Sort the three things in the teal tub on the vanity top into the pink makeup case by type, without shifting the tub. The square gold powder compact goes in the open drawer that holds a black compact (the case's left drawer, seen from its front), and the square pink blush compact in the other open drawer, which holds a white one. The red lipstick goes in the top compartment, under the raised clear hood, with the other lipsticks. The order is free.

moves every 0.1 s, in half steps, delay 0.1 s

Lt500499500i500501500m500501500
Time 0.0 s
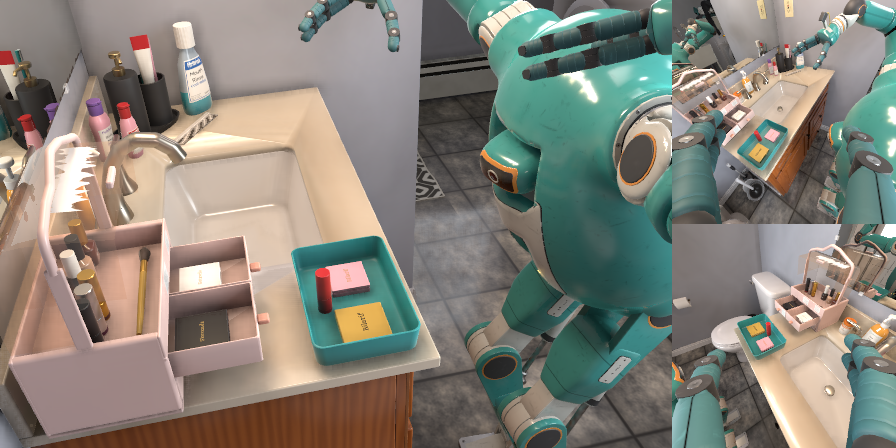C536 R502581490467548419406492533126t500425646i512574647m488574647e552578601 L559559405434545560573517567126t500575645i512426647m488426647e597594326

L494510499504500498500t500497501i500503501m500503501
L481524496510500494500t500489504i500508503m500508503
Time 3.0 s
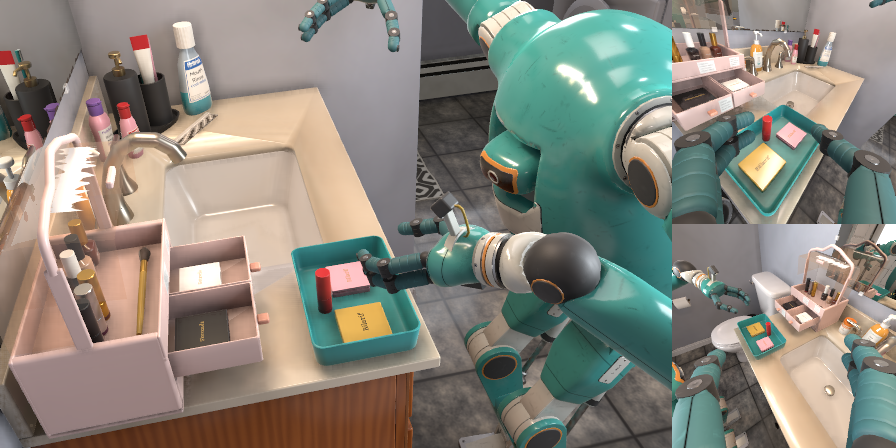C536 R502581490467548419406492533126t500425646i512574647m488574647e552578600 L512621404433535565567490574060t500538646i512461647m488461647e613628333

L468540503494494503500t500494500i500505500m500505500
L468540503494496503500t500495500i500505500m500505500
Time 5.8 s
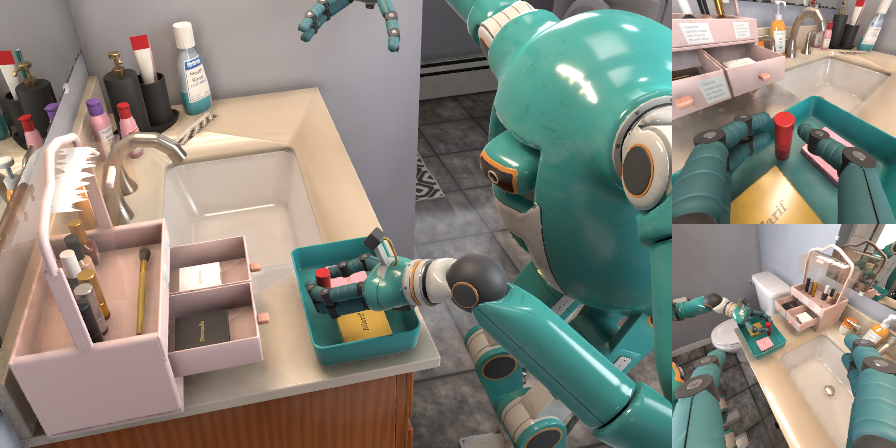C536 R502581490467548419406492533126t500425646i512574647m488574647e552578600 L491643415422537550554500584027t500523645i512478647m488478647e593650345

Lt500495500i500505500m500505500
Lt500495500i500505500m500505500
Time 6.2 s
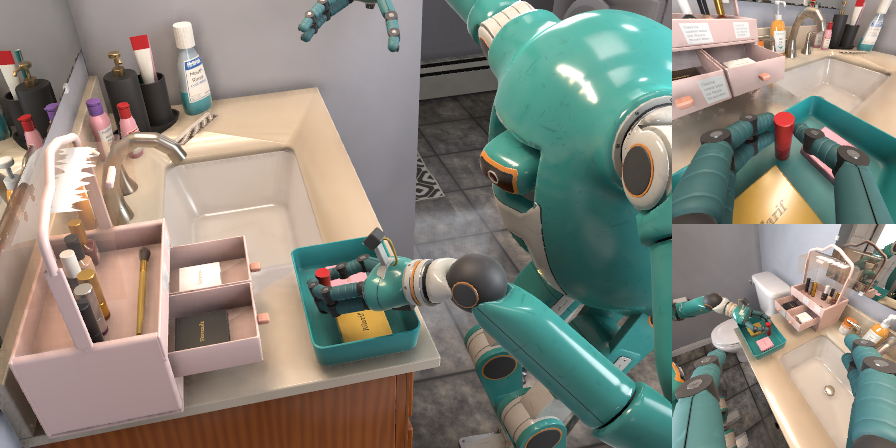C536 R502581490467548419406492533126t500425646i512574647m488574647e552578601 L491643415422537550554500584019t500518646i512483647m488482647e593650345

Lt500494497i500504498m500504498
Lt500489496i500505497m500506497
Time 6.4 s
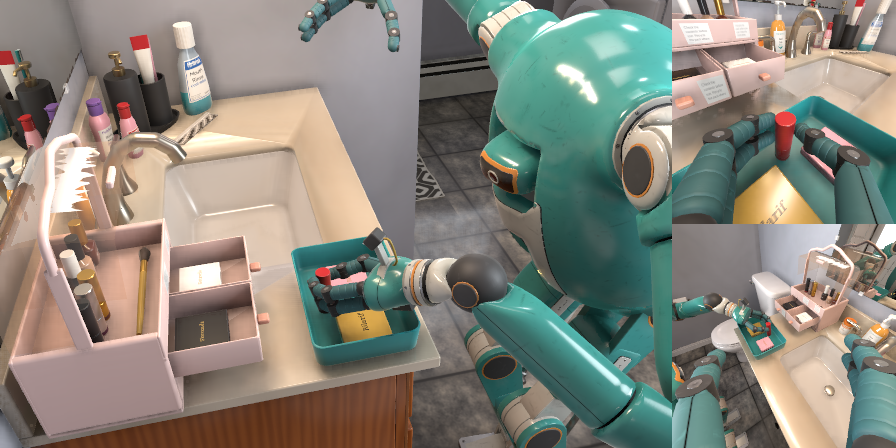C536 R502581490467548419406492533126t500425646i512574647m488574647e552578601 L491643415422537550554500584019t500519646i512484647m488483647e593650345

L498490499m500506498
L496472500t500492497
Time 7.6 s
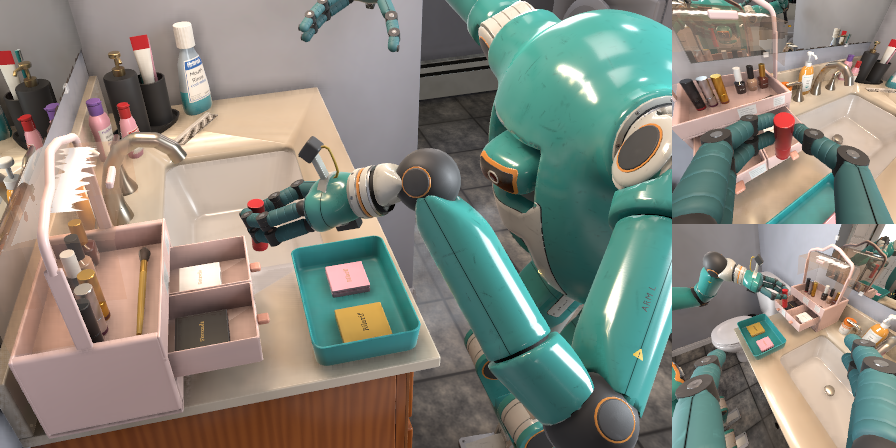C536 R502581490467548419406492533126t500425646i512574647m488574647e552578600 L469609411413537531534500594016t500517645i512484646m488483646e557634347

L418486490500454500500e420486567
L426490492500458500500
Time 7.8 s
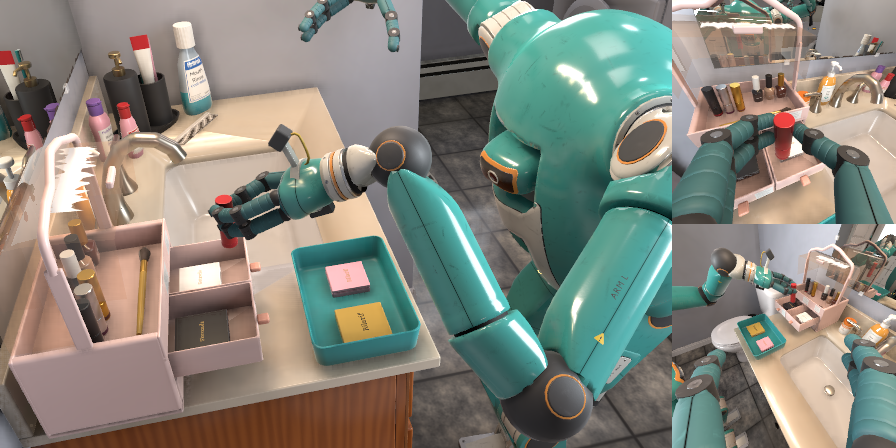C536 R502581490467548419406492533126t500425646i512574647m488574647e552578600 L459607410409538515516500599016t500517645i512484646m488483646e547632354

L443492495500466500500e447476544
L461494496500476500500e466468522
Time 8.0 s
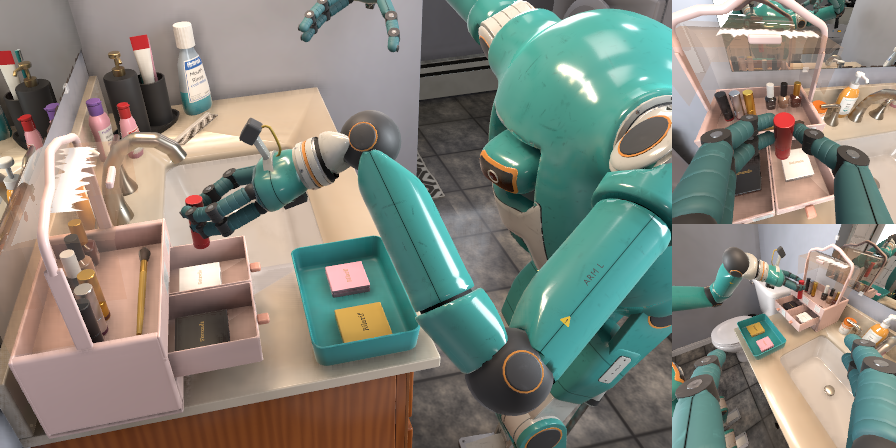C536 R502581490467548419406492533126t500425646i512574647m488574647e552578600 L450605408407538501501500600016t500517645i512484646m488483646e539630360

L479498497500486500500e483474506
hold
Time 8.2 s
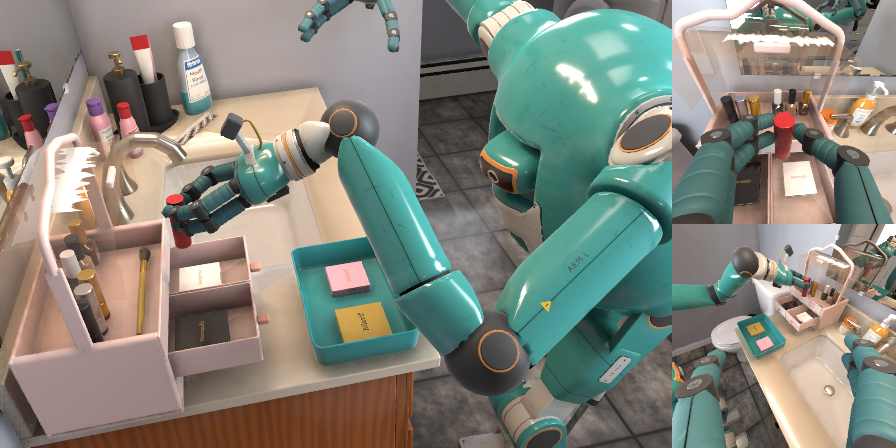C536 R502581490467548419406492533126t500425646i512574647m488574647e552578601 L446604408408538492491500600016t500517645i512484646m488483646e535626363

hold
L500498500
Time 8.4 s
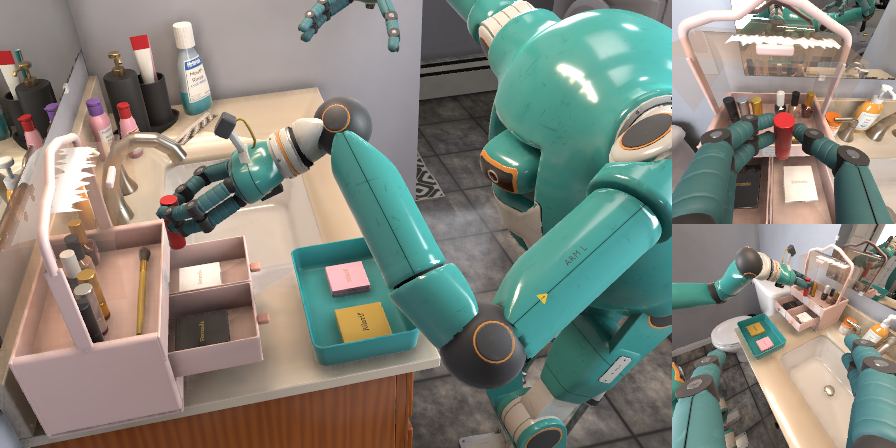C536 R502581490467548419406492533126t500425646i512574647m488574647e552578601 L445604408408538489489500599016t500517645i512484646m488483646e534625363

hold
L488500497e499490495
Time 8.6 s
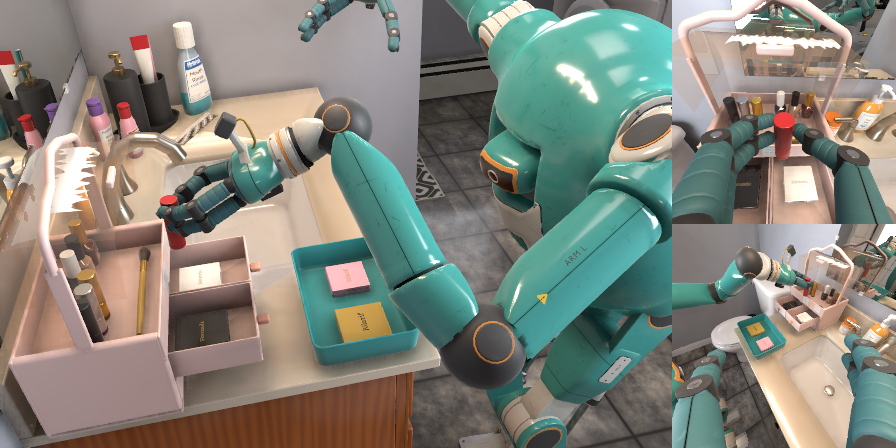C536 R502581490467548419406492533126t500425646i512574647m488574647e552578601 L445604408408538490489500599016t500517645i512484646m488483646e534625363

L468500491e497476489
L451502486e494474494
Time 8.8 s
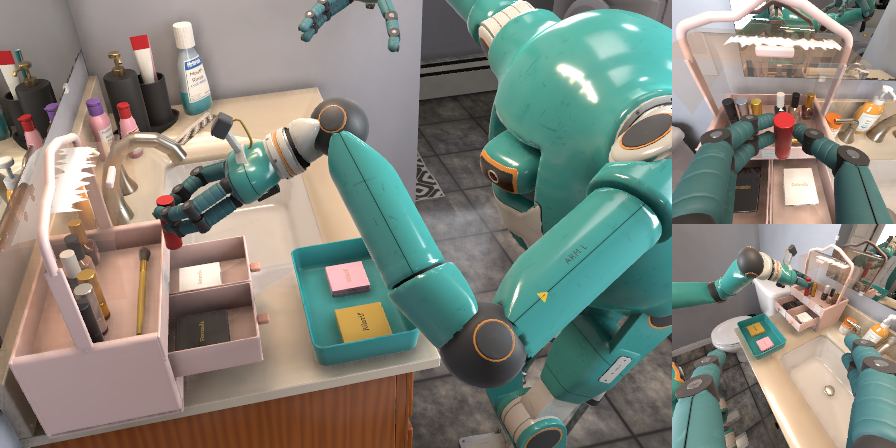C536 R502581490467548419406492533126t500425646i512574647m488574647e552578601 L443604407408538489489500599016t500517645i512484646m488483646e534624363

L440504484500502500500
L440512484
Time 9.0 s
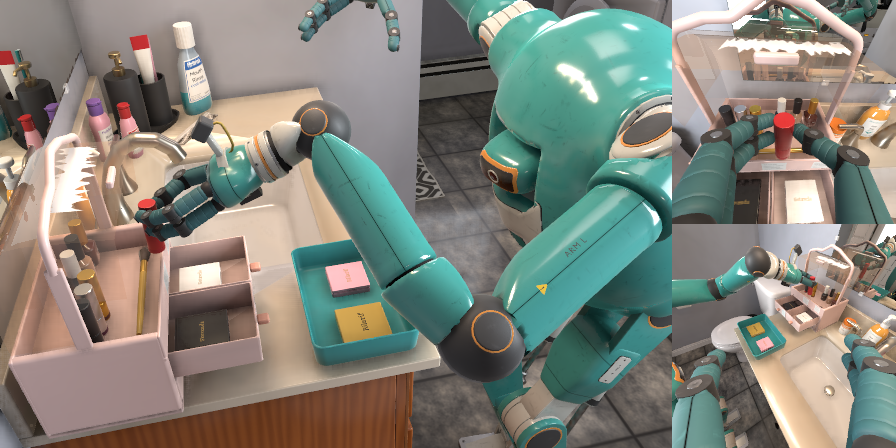C536 R502581490467548419406492533126t500425646i512574647m488574647e552578601 L437604405408538490489500599016t500517645i512484646m488483646e533620362

L449524489
L463536492
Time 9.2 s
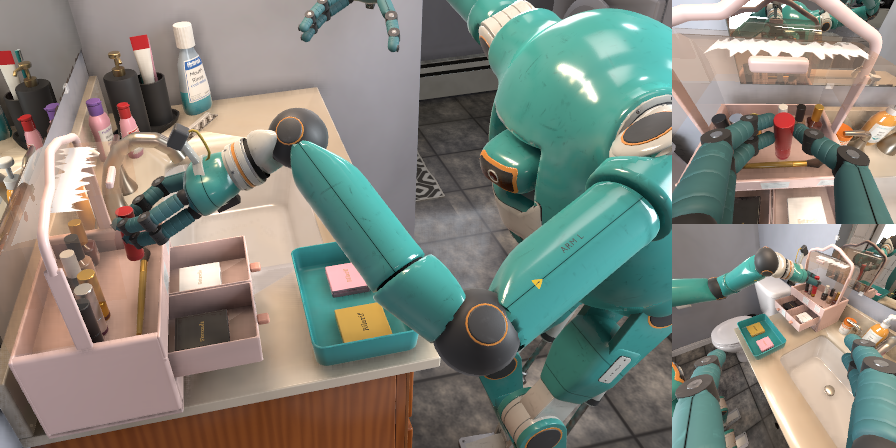C536 R502581490467548419406492533126t500425646i512574647m488574647e552578601 L430606404408538490489500599016t500517645i512484646m488483646e532619364

L475544495
L486542497
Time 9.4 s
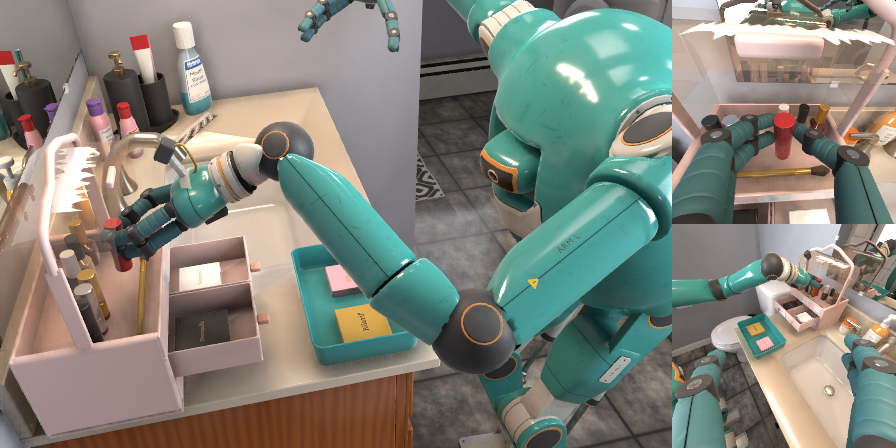C536 R502581490467548419406492533126t500425646i512574647m488574647e552578601 L426610403408538490489500599016t500517645i512484646m488483646e531620365

L494532499
L498526499
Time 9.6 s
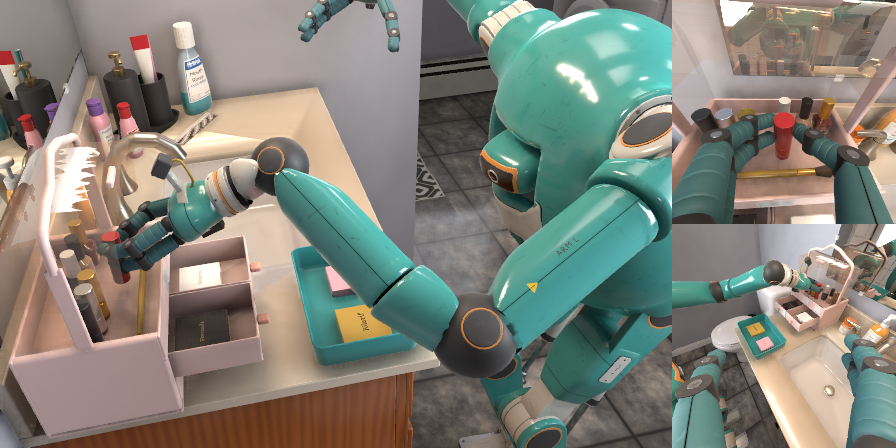C536 R502581490467548419406492533126t500425646i512574647m488574647e552578601 L425615403408538490490500599016t500517645i512484646m488483646e532622365

L500522500i500505499
L500516500t500497499i500503499m500503499e505502491
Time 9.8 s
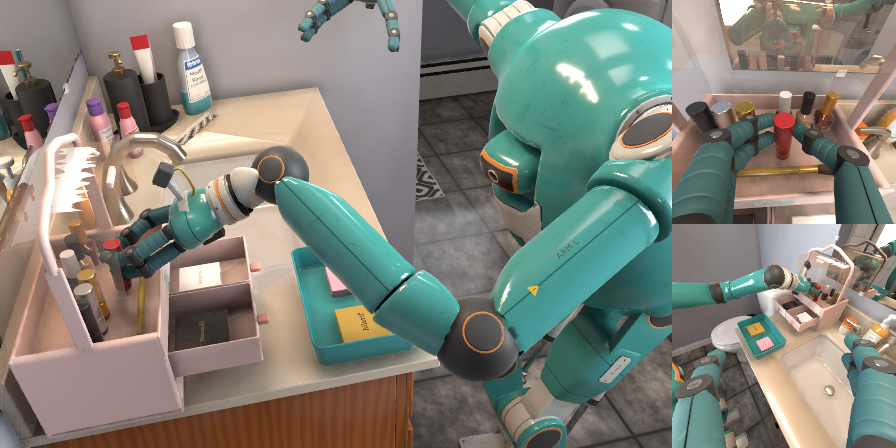C536 R502581490467548419406492533126t500425646i512574647m488574647e552578601 L425617403408538490490500599016t500517645i512484646m488483646e533624365

Lt500501500i500499500m500499500e502496492
Lt500502500i500498500m500498500
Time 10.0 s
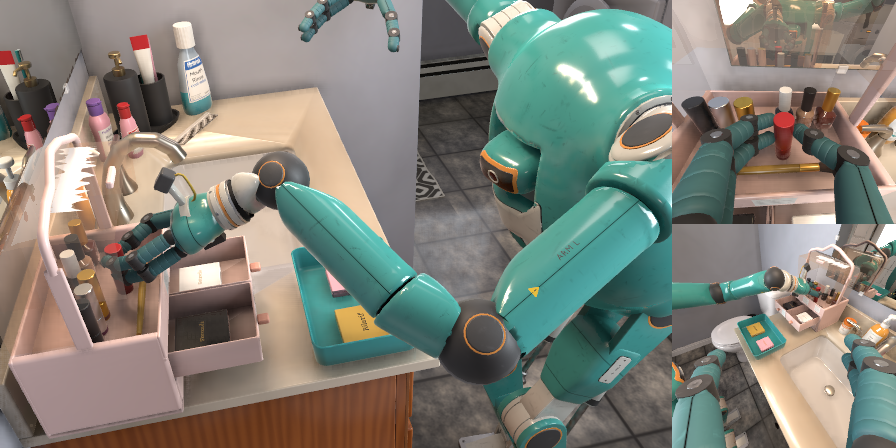C536 R502581490467548419406492533126t500425646i512574647m488574647e552578600 L425619403408537490490500599017t500518645i512483646m488483646e533624365

Lt500503500i500497500m500497500
Lt500503500i500496500m500496500
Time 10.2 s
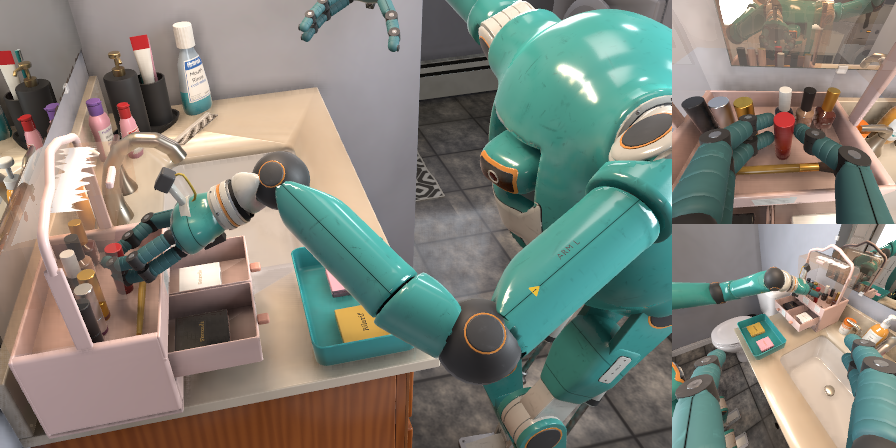C536 R502581490467548419406492533126t500425646i512574647m488574647e552578601 L425619403408537490490500599020t500519645i512482646m488482647e533624364

Lt500504500m500496500
Li500497500
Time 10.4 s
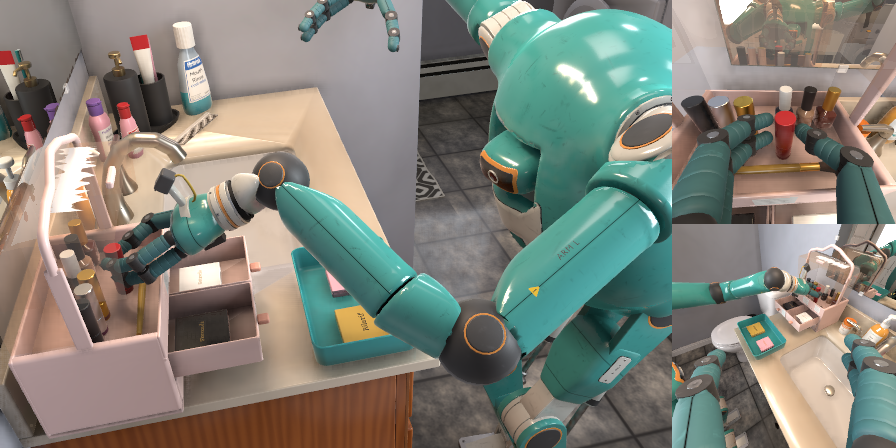C536 R502581490467548419406492533126t500425646i512574647m488574647e552578600 L425619403408538490490500599024t500521645i512480646m488480647e533624364

Lt500503500i500498500m500498500
Li500498500
Lm500499500
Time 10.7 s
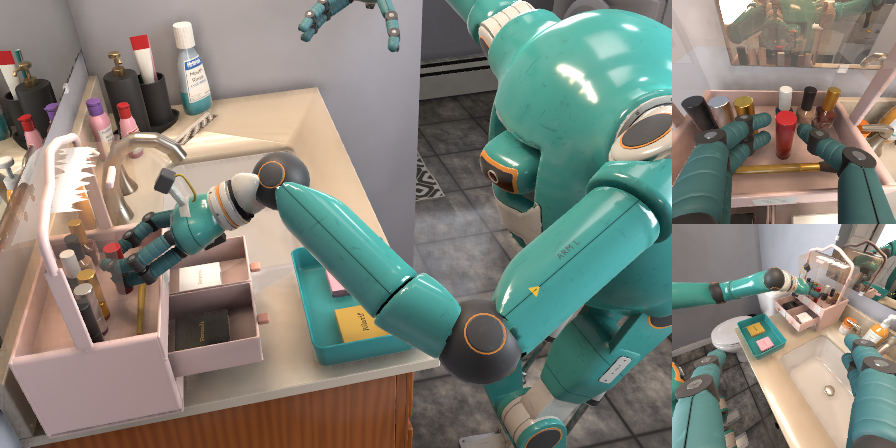C536 R502581490467548419406492533126t500425646i512574647m488574647e552578600 L425619403408538490490500599029t500524645i512478646m488477647e533624364

hold
hold
L520492502
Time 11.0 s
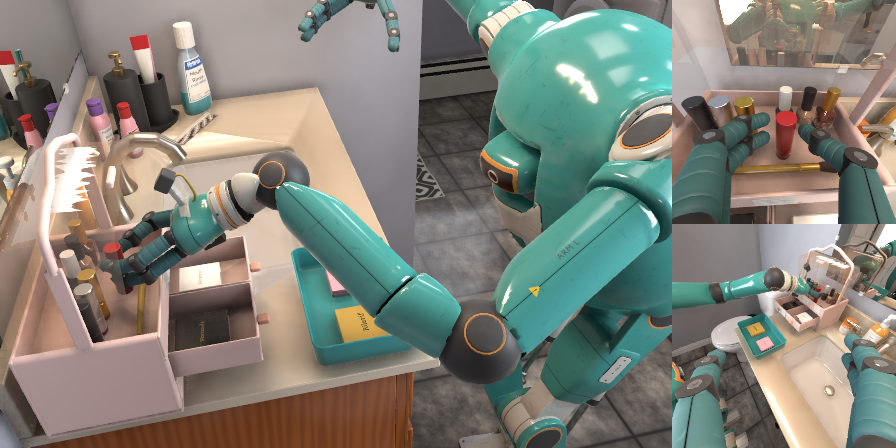C536 R502581490467548419406492533126t500425646i512574647m488574647e552578600 L425619403408538490490500599030t500524645i512477646m488477647e533624364

L539484504
L556476502
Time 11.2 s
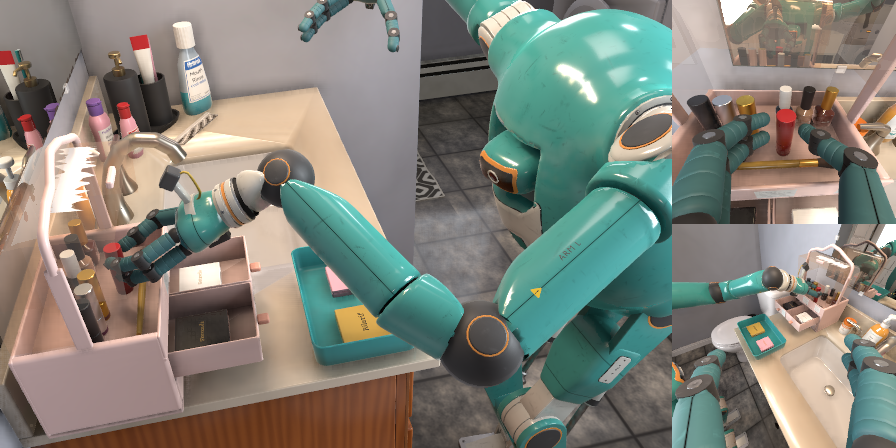C536 R502581490467548419406492533126t500425646i512574647m488574647e552578600 L428618403408537490490500599031t500525645i512477646m488477647e533624364

L569472500
L580468493
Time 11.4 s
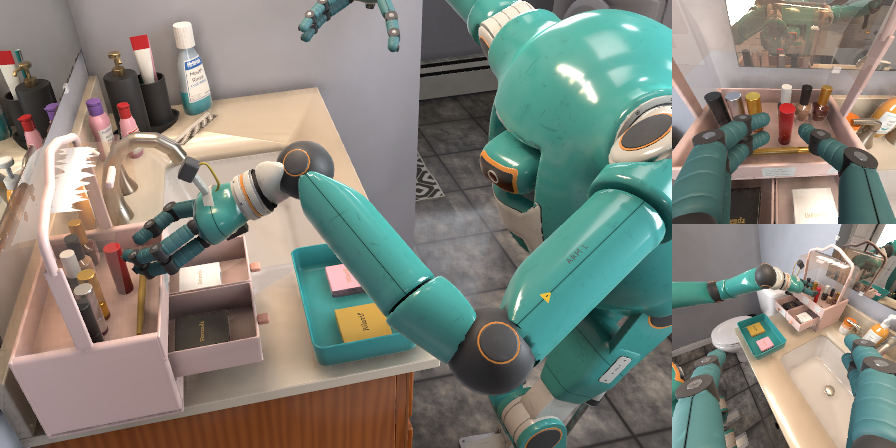C536 R502581490467548419406492533126t500425646i512574647m488574647e552578601 L435615403408537490490500599031t500525645i512477646m488477647e535624361

L589468482500502500500t500502500i500498500m500498500
L594476480496510495500
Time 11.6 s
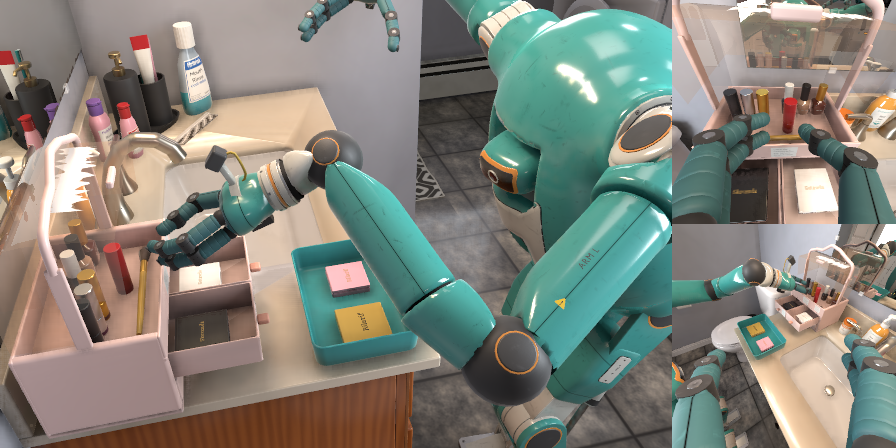C536 R502581490467548419406492533126t500425646i512574647m488574647e552578601 L444611402408537491490500599031t500525645i512477646m488477647e539623357

L593488482489520491500t500504500i500496500m500495500
L581502491483528486500
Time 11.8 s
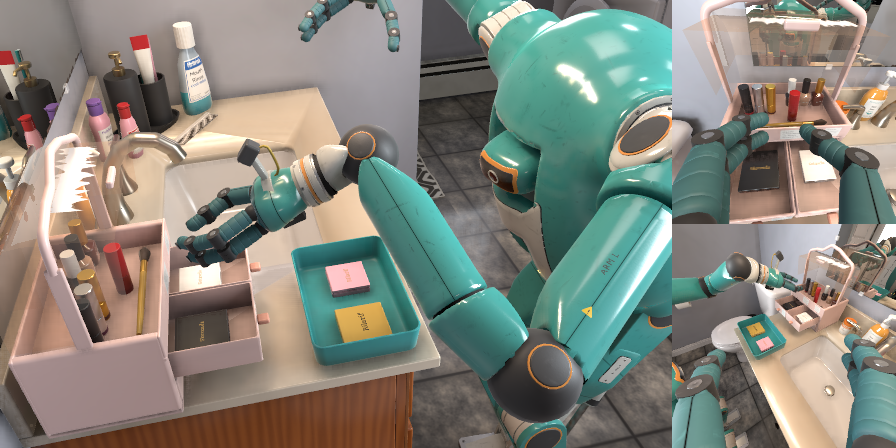C536 R502581490467548419406492533126t500425646i512574647m488574647e552578601 L454609400408539494495502600034t500526645i512475646m488475647e544622350

L567514499480534482500t500504500i500496500m500496500
L557520501479538481500t500504500i500496500m500496500
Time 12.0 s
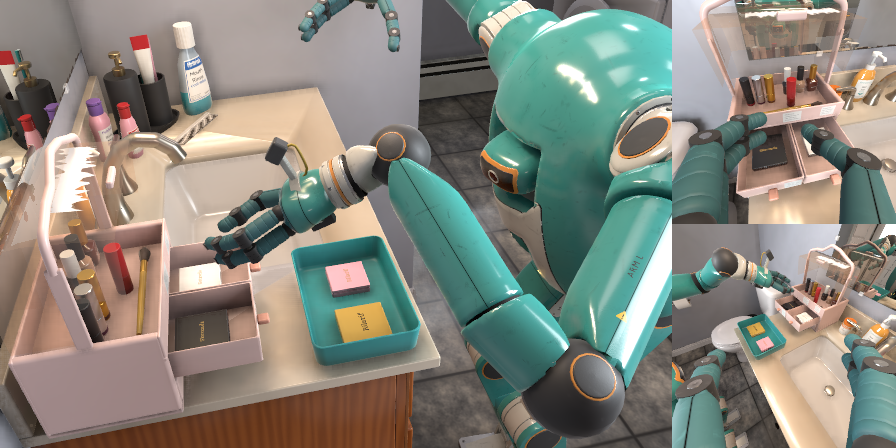C536 R502581490467548419406492533126t500425646i512574647m488574647e552578601 L465611399411546504510511599039t500529645i512472647m488472647e554617341

L552524502478538483500t500504500i500496500m500496500
L551524504478538483500t500505500i500495500m500496500
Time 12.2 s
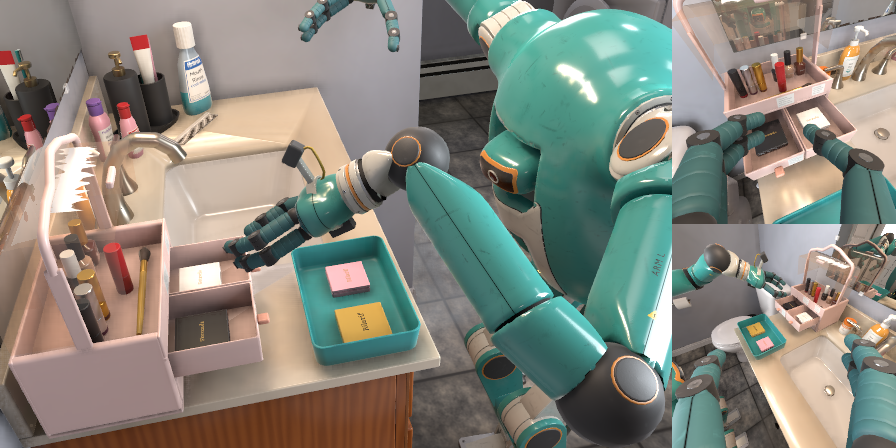C536 R502581490467548419406492533126t500425646i512574647m488574647e552578601 L469613400414550510521517596043t500531645i512471647m488470647e557615339

L550524506479536481500i500496500m500496500
L548524505479536481500t500505500i500495500m500495500
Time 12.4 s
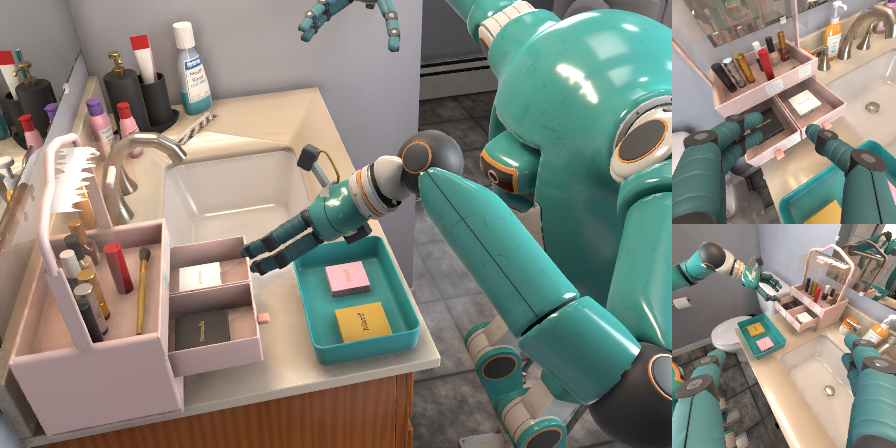C536 R502581490467548419406492533126t500425646i512574647m488574647e552578601 L475616400420557517536523590048t500533645i512468647m488468647e562612335

L549526503480538482500i500496500
L549524503480538482500t500505500i500494500m500495500
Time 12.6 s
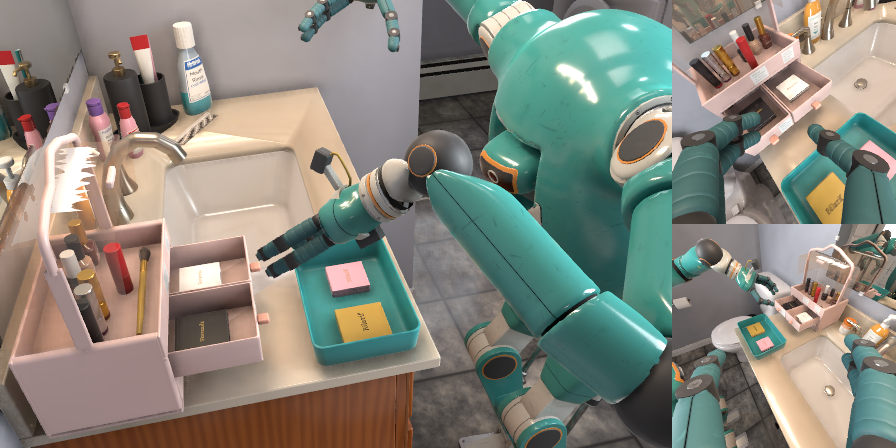C536 R502581490467548419406492533126t500425646i512574647m488574647e552578601 L482620401429566525553528580054t500536645i512465647m488465647e569606332

L551524504479536481500i500496500
L550524506479536481500t500506500i500494500m500494500
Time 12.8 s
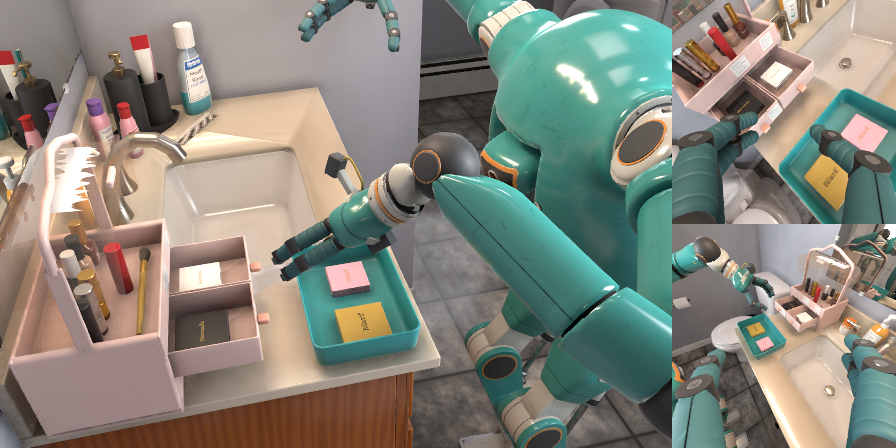C536 R502581490467548419406492533126t500425646i512574647m488574647e552578601 L487622401435571528562530572058t500538645i512463647m488463647e570605331

L548526505479536481500t500504500i500496500m500496500
L548526505478536483500t500506500i500494500m500494500
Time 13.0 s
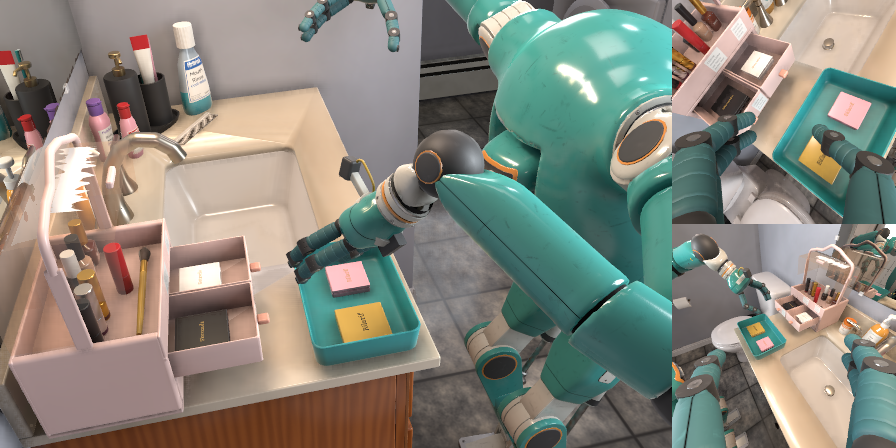C536 R502581490467548419406492533126t500425646i512574647m488574647e552578601 L492625402444577530574530561064t500541645i512460647m488460647e572602330

L548526505478536483500t500503500i500496500m500496500
L547524506480536482500t500505500i500495500m500495500
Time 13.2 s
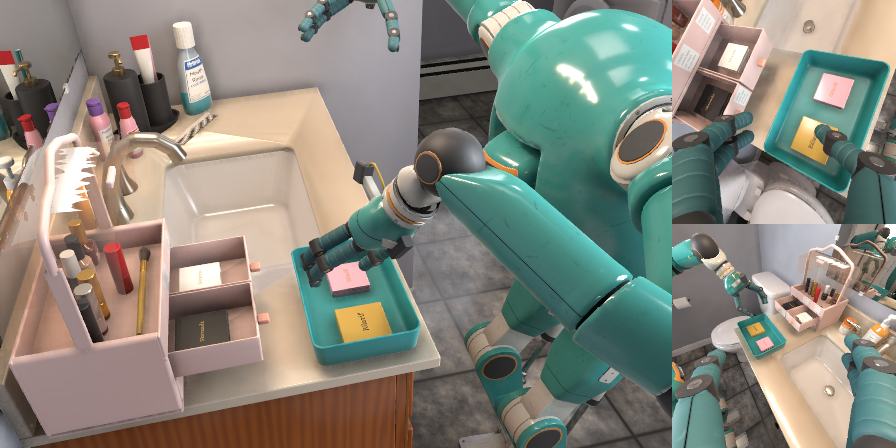C536 R502581490467548419406492533126t500425646i512574647m488574647e552578601 L498628402453583530583530547069t500544645i512457647m488458647e572601330

L543522506482532483500
L532516505486524488500t500504500i500496500m500496500
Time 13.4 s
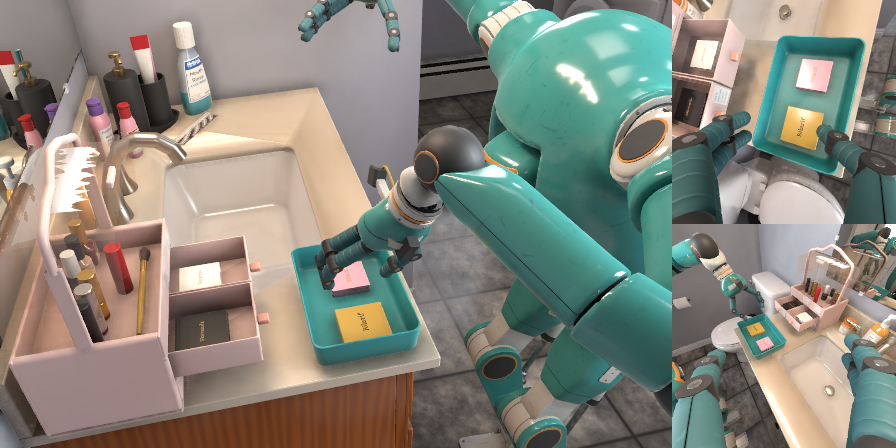C536 R502581490467548419406492533126t500425646i512574647m488574647e552578600 L503630402462588529590528534074t500546645i512455647m488455647e572600330

L521510503491516492500
L511506502496508495500
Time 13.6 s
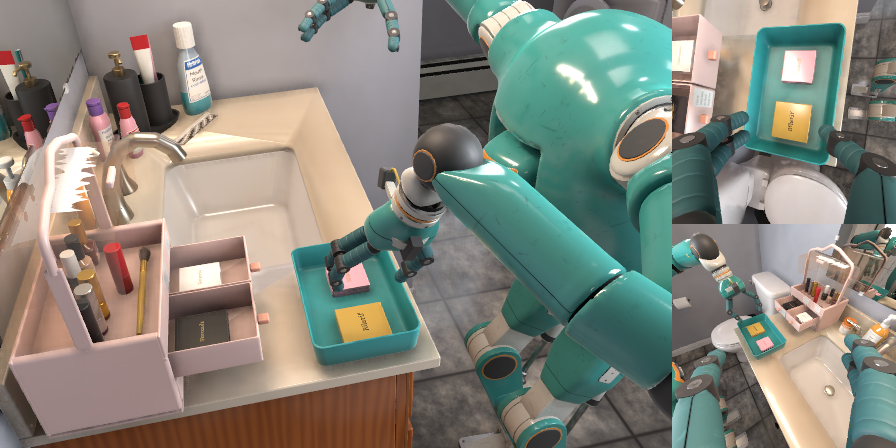C536 R502581490467548419406492533126t500425646i512574647m488574647e552578600 L507632403468590528593525525078t500548645i512453647m488453647e571599330

hold
hold
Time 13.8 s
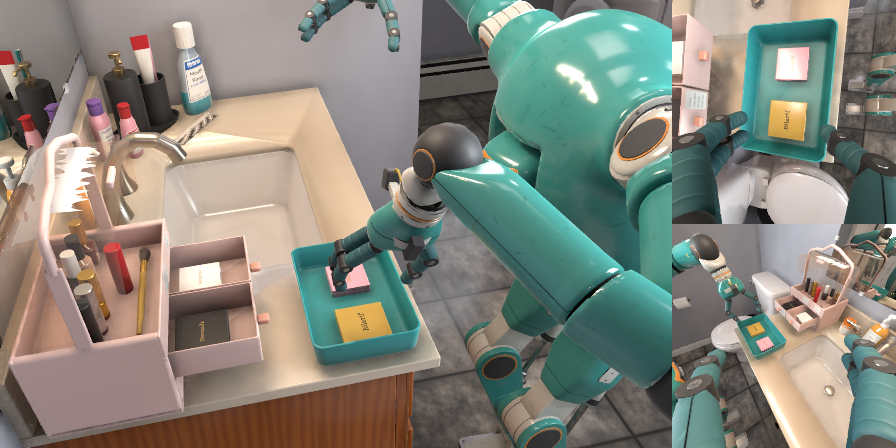C536 R502581490467548419406492533126t500425646i512574647m488574647e552578600 L508633403470591528594524522079t500549645i512452647m488452647e570600331

hold
L497510501492500493500t500499500i500501500m500501500
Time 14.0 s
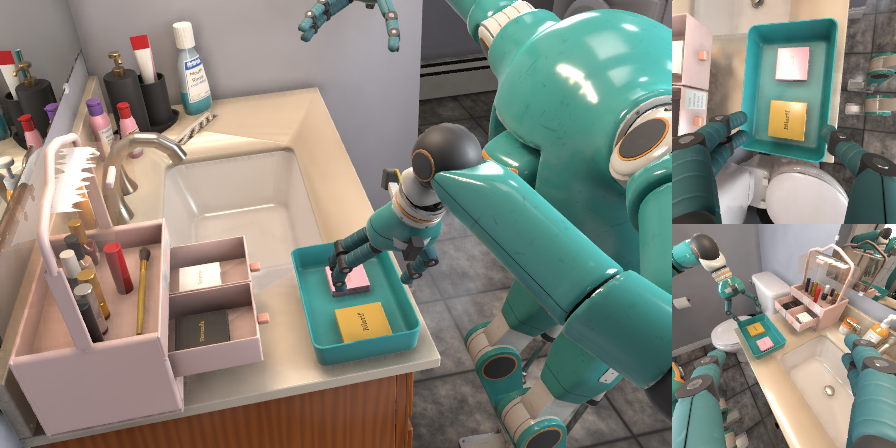C536 R502581490467548419406492533126t500425646i512574647m488574647e552578600 L508633403470591528594524522079t500549645i512452647m488452647e570600331

L494520503487500486500
L485532505481500477500
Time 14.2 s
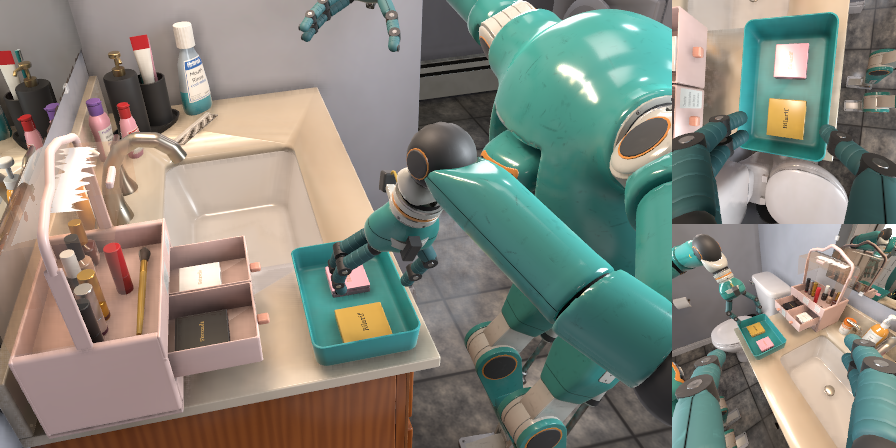C536 R502581490467548419406492533126t500425646i512574647m488574647e552578601 L507634403473593524595522521079t500548645i512452647m488452647e568600331

L484542504475500472500
L484544507475500472500
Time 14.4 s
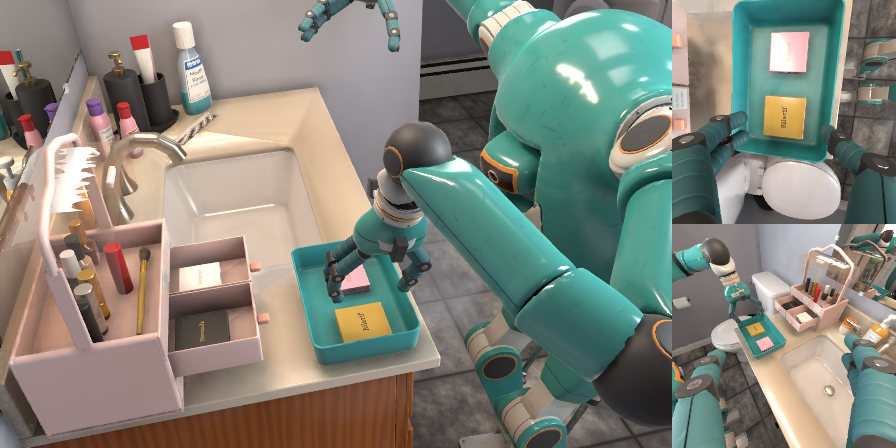C536 R502581490467548419406492533126t500425646i512574647m488574647e552578600 L505640403485598514597512519078t500548645i512453647m488453647e557603337

L487542506476500473500e435506541
L491538504483500481500e458496529
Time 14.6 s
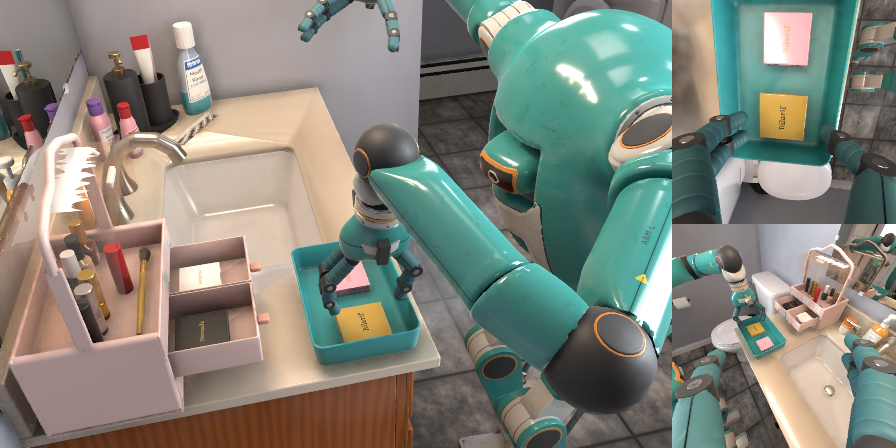C536 R502581490467548419406492533126t500425646i512574647m488574647e552578600 L505643404493599508598506519078t500548645i512453647m488453647e553604339

L494536503490500490500e477500517
L497534501
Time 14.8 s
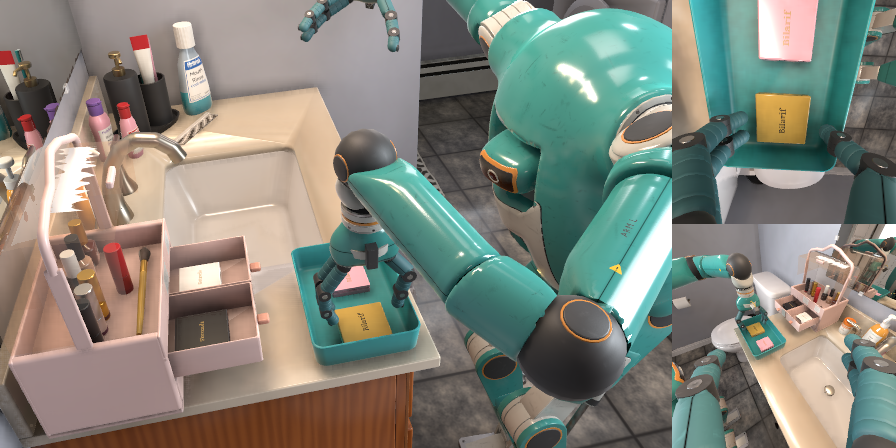C536 R502581490467548419406492533126t500425646i512574647m488574647e552578601 L504648404500600501598500519078t500548645i512453647m488453647e546604343

L498530499498500499500
L500524500
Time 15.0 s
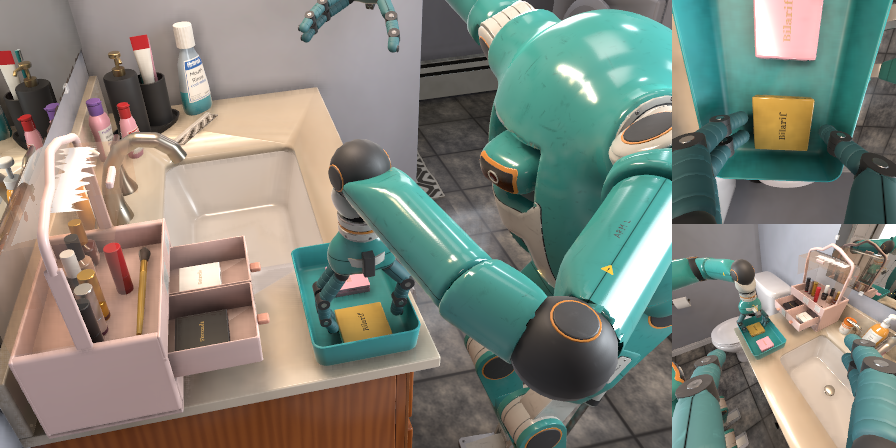C536 R502581490467548419406492533126t500425646i512574647m488574647e552578600 L503651404500600500598500519078t500548645i512453647m488453647e546605344

L500522500
L500514500
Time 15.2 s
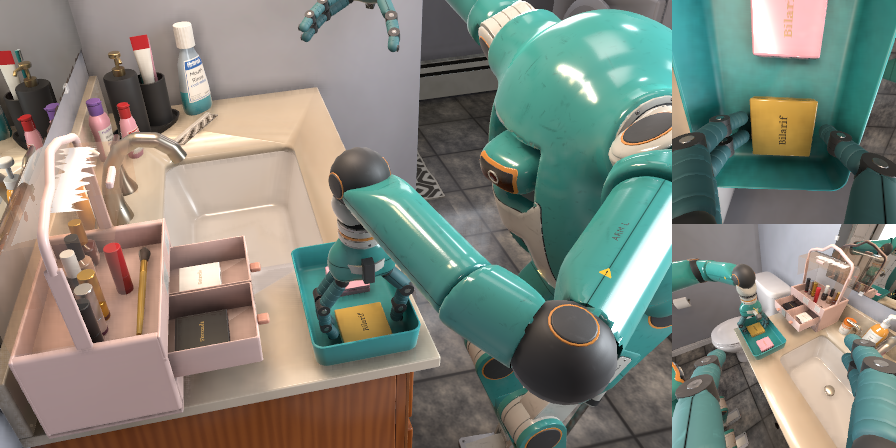C536 R502581490467548419406492533126t500425646i512574647m488574647e552578601 L504653404500600500598500519078t500548645i512453647m488453647e546606344

hold
hold
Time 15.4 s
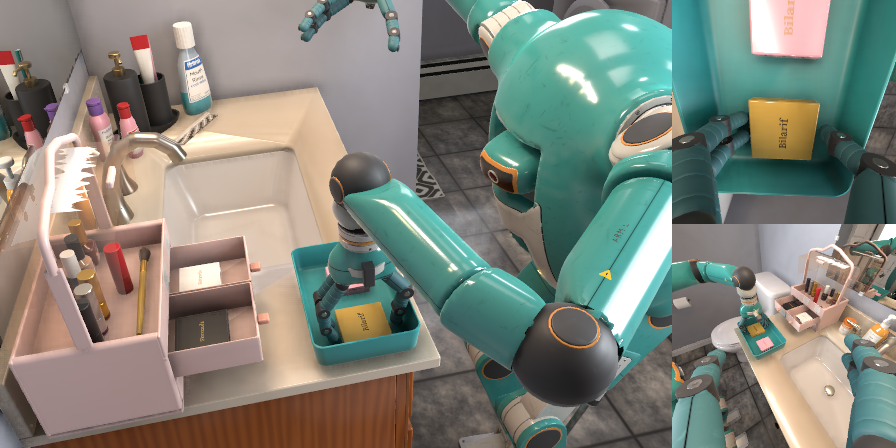C536 R502581490467548419406492533126t500425646i512574647m488574647e552578601 L503654404500600500598500519078t500548645i512453647m488453647e547607344

L500504500
Lt500497500i500504500m500504500
L502506501t500496500i500505500m500505500
Li500505500m500505500
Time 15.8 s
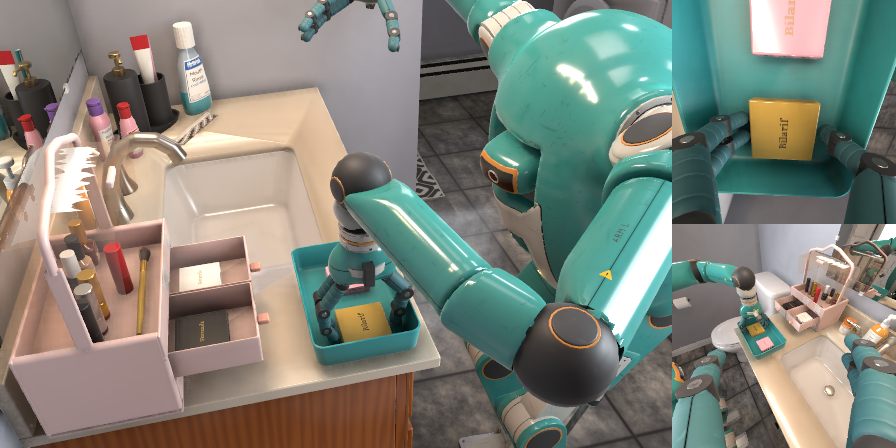C536 R502581490467548419406492533126t500425646i512574647m488574647e552578600 L503654404499600500598501519076t500547645i512454646m488454646e547607344

Lt500496500i500505500m500505500
Lt500495500i500505500m500505500
Lt500495500i500505500m500505500
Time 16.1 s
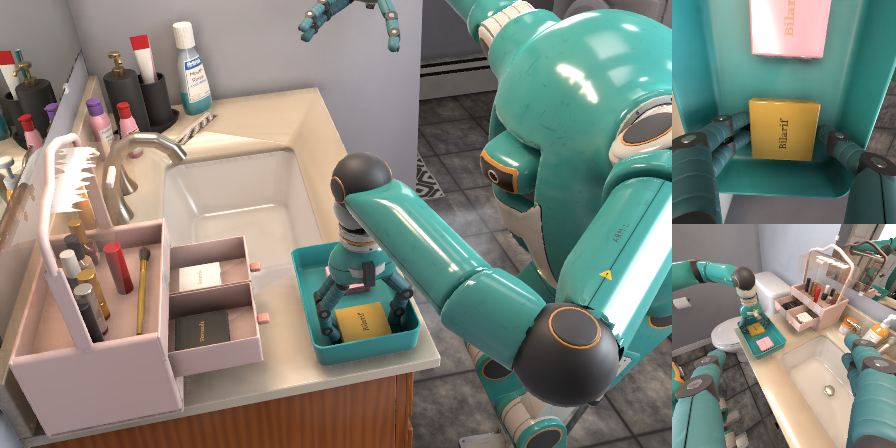C536 R502581490467548419406492533126t500425646i512574647m488574647e552578600 L503655404499600500598501519071t500545645i512456646m488456646e547607344

Lt500495500i500505500m500505500
Lt500499500i500505500m500505500
Li500501500m500501500
Lt500495500i500503500m500503500
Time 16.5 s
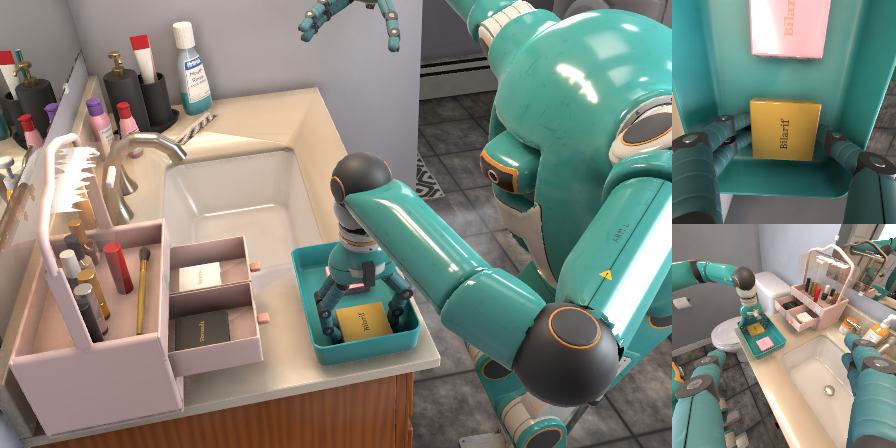C536 R502581490467548419406492533126t500425646i512574647m488574647e552578600 L503654404500600500598500518066t500542645i512458646m488458646e547607344

Lt500491500i500506500m500506500
Lt500490500i500507500m500507500
L501502498
L501486498t500490499i500508500m500508500
L501466498500498500500
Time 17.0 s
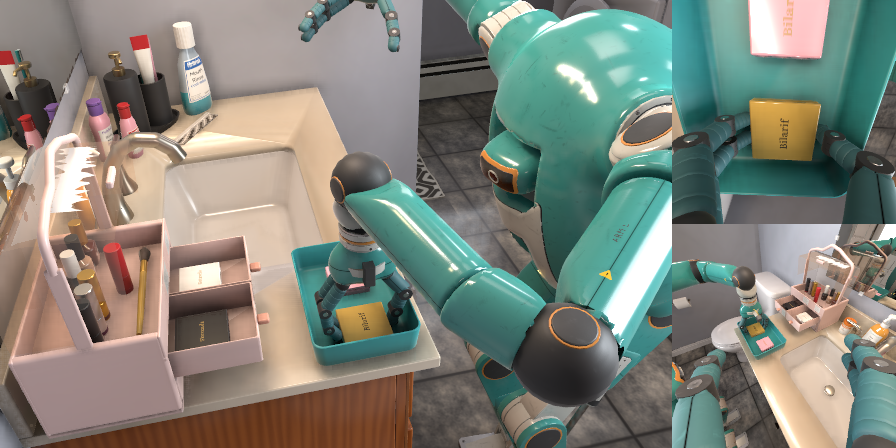C536 R502581490467548419406492533126t500425646i512574647m488574647e552578600 L504654404500600500598500518065t500541646i512459646m488459646e547607344

L498444499499490506500e499464497
L494432499498480511500e501442494
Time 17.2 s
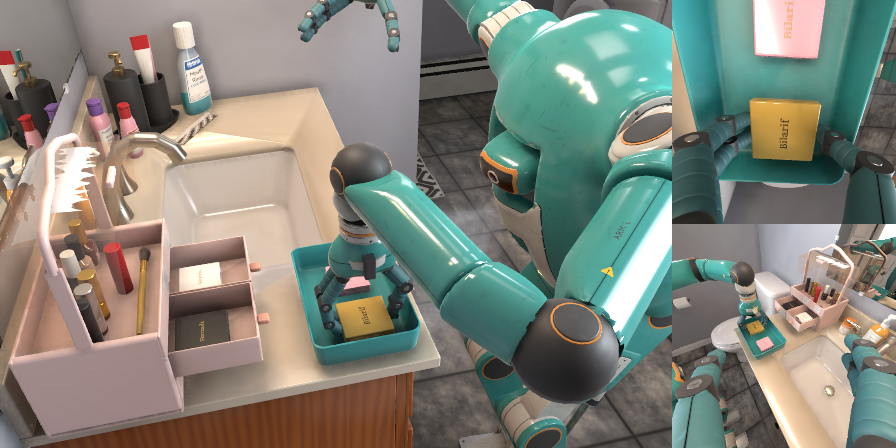C536 R502581490467548419406492533126t500425646i512574647m488574647e552578600 L504650404499600500598501520065t500541646i512459647m488459647e546605344

L490436497498468515500e504446493
L489446496498460520500
